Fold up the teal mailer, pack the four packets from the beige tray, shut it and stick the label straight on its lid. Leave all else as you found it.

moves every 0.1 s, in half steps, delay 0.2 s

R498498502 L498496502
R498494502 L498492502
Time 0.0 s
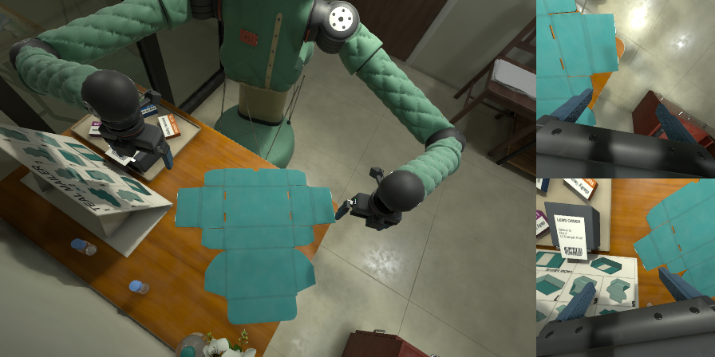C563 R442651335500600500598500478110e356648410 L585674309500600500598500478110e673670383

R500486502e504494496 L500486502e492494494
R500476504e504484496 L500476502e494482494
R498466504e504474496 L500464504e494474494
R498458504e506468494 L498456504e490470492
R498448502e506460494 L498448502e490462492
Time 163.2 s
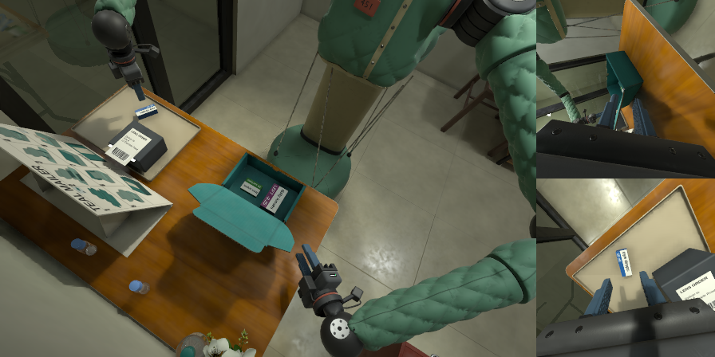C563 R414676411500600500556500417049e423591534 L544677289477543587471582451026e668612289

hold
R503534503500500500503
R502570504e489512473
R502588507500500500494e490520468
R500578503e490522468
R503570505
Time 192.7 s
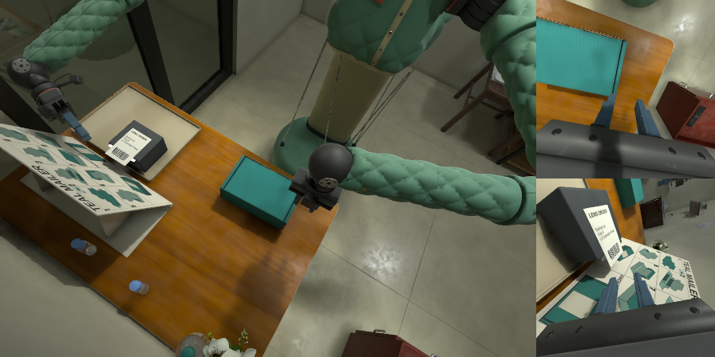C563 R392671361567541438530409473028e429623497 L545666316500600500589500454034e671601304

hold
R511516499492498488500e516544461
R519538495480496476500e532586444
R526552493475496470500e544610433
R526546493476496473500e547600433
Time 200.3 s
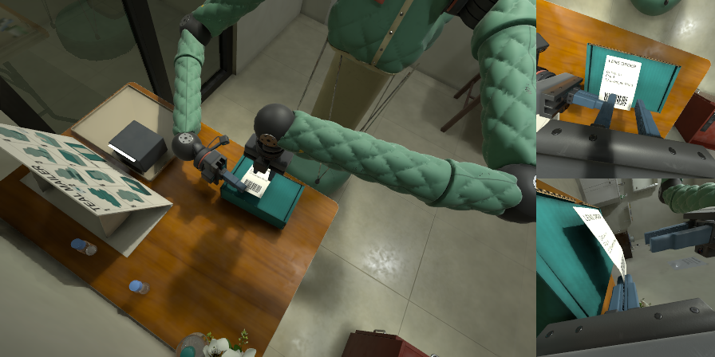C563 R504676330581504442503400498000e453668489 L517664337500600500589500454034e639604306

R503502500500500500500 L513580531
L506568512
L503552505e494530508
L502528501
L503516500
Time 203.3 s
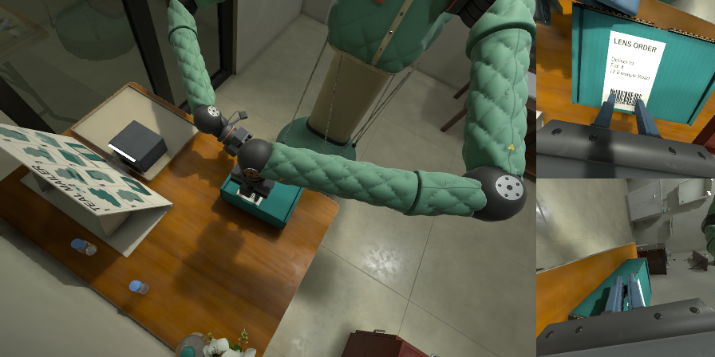C563 R519688360582538458535408483008e441651504 L509685330500600500589500454034e633614309

L523506544e503512503
L523506542e502506501
R501496498502500501500 L521506540
L523506544
L524506543
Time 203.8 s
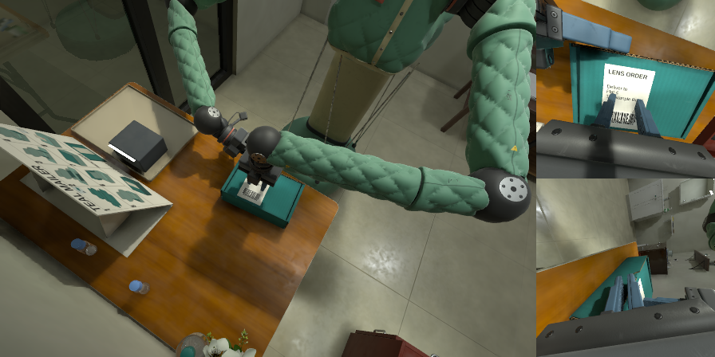C563 R519689360582539458535408483009e441651503 L514686340500600499589500454034e636614309

L523506542
L519506534
hold
hold
hold
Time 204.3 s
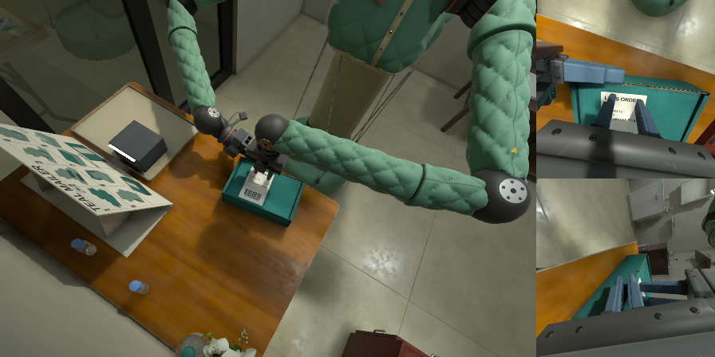C563 R519689360582539459535408483009e440651503 L518686349500600499589500454034e637616309

R489462514507502513500 L513462500
R471428526514502527500 L525424495503498500540e520464488
R454416522516500534500 L550414479502498501540
R443422510518498535540 L577430472502500501540
R432426499518500535540 L593446465
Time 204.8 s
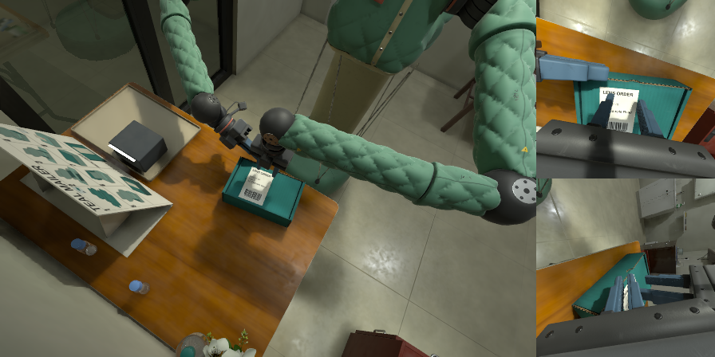C563 R515680362576552461546414477009e436642504 L522677348500600500589500455051e640612308

R430432495516500534540 L591450463e586470490
R425434494516500534540 L589452464
R428436496516500531531e485444462 L589450466
R456458498512500520500 L590448465
L585452468
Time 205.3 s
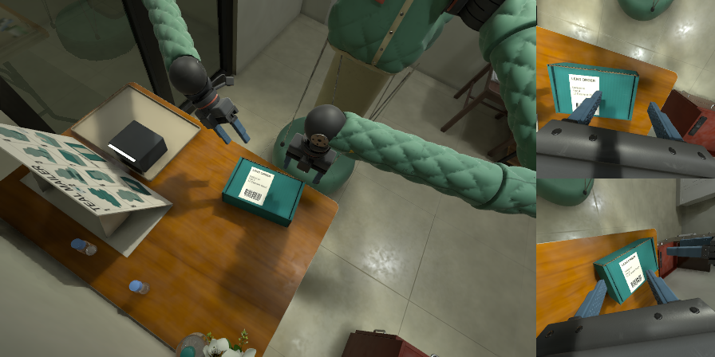C563 R495661362556578471570437465079e428623499 L545663339499600501589501454080e664603304

R503498500 L555470480
hold
hold
hold
hold
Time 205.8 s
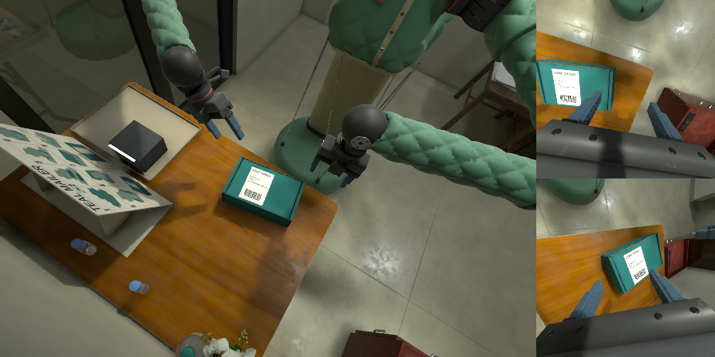C563 R492658362551582474573443463080e427617497 L559655333499600501589501454080e682598305

hold
R505494504
R505496504
L502498501
hold
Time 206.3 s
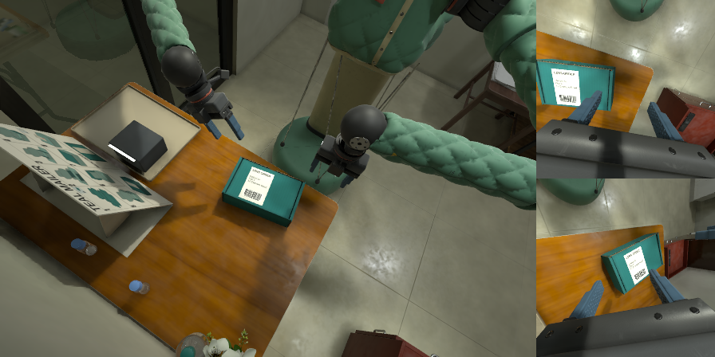C563 R492658362551582474573443463080e427617497 L559655333499600501589501455080e682598305

hold
hold
hold
hold
hold
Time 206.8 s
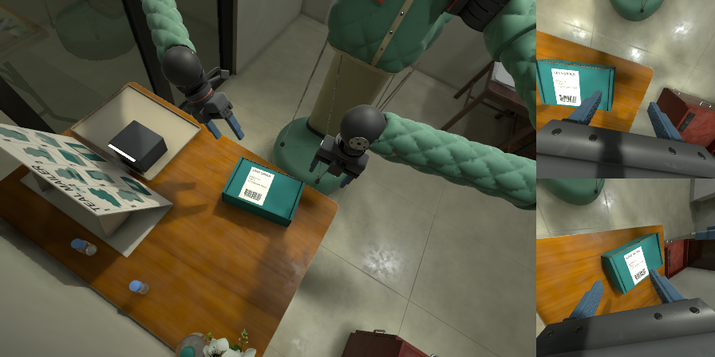C563 R492658362551582474573443463080e427617497 L559656333500600501589501455080e682598305

hold
hold
hold
hold
hold
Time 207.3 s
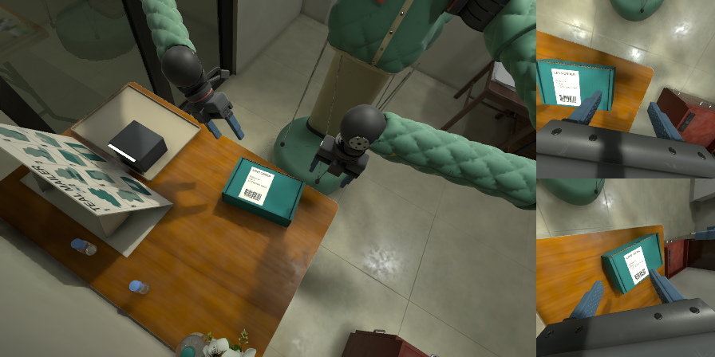C563 R492658362551582474573443463080e427617497 L559656333500600501589501455080e682598305

done
